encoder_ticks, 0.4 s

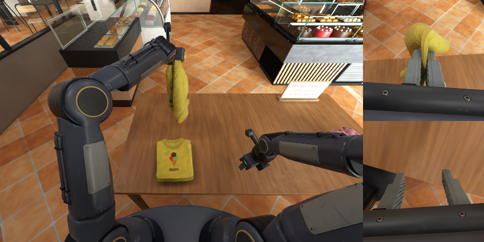R joints -9 7 -23 133 -30 30 -14, 330 -288 983, 15 0 -99, 39 -92 6, 51. L joints -21 44 5 57 -54 31 37, 754 29 1270, 87 -15 -47, -17 -99 0, 6. Torso joints 581. Base. Head 0 49. Camera 51 -1 1592, 66 0 -75, 0 -100 0
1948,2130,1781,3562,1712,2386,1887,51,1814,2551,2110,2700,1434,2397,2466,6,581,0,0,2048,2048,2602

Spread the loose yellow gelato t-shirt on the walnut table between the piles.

1948,2131,1781,3562,1712,2386,1887,51,1792,2482,2157,2667,1475,2466,2388,6,581,0,0,2048,2050,2602
